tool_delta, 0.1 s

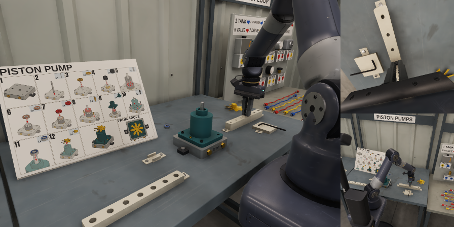R 325 308 865, 0 100 0, -68 0 73, 9. Base. Camera 352, 0 34 94, 100 -1 0

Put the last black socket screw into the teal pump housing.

R499500489500500500491 B500500500
